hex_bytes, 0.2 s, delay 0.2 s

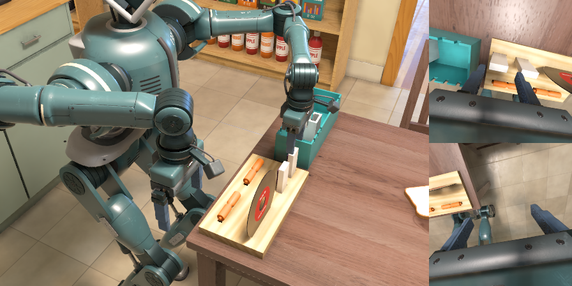R -68 630 612, 0 100 0, -46 0 -89, 110. L 212 786 987, 0 100 0, -48 0 -88, 58. Base. Camera 929, -1 62 78, 100 1 0

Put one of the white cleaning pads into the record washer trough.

8018068028008008000008008008008008008007A1800800800
